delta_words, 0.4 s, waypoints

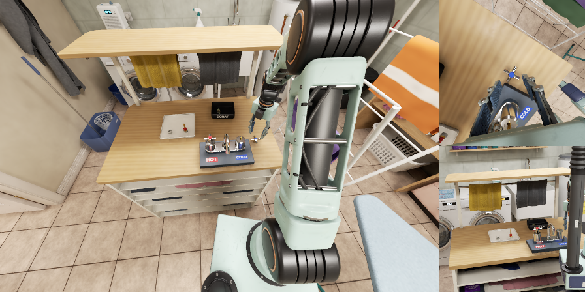R 196 563 514, 0 100 -1, 77 0 -63, 56. Camera 645, 0 80 60, 100 0 0

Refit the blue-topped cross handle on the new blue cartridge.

R right 6 down 55 away 4 ccw 2
